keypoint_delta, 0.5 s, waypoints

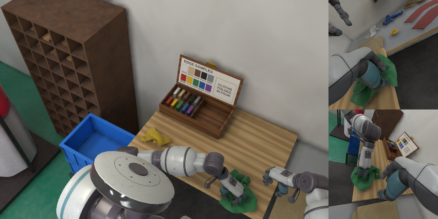R 478 1326 652, 0 100 1, -50 -1 87, 42, tips 21 27 154, 30 90 155, 6 89 154. L 317 1503 685, 0 100 0, -92 0 39, 27, tips 22 -34 153, 30 -81 155, 6 -81 154. Base. Camera 1524, 0 77 64, 100 1 0

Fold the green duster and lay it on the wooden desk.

R500500501503500495498500503t500500500i500500500m500500500 L500504500513499495483500508t500492500i500511500m500508500 B500500500
